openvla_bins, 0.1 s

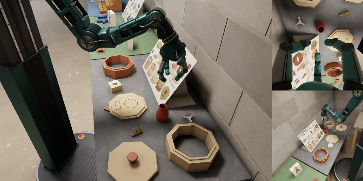R 139 -59 848, 0 78 62, -94 -21 28, 43, tips 0 -30 152, 26 15 153, -26 15 153. Base. Camera 725, -1 -78 -62

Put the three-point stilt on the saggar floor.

144 127 125 128 127 127 74 128 128 128 128 128 128 128 128 128 128 128 128
